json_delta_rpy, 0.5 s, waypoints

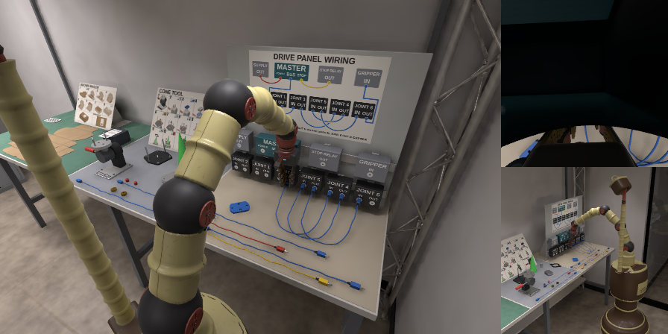R 706 181 81, 19 5 -98, 25 -97 0, 24. Base. Camera -60 -323 736, 62 58 -54, 67 -74 -3

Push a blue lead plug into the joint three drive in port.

{"arm": {"position": {"x": -38.5, "y": -28.7, "z": 27.5}, "rotation": {"roll": -0.1, "pitch": -0.2, "yaw": -2.5}}}
